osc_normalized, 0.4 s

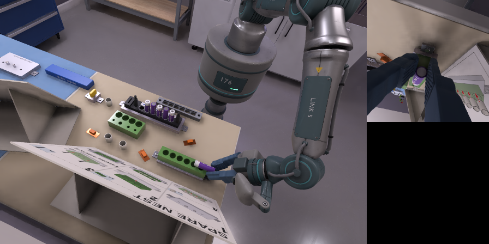R 674 -9 45, -7 -64 -76, 99 -10 0, 17. Base. Camera 950 -111 605, -61 -5 -79, -26 95 14

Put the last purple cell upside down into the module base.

[-0.013, -0.019, 0.113, 0.039, -0.002, 0.000, 0.75, 0.000, 0.000, 0.000]
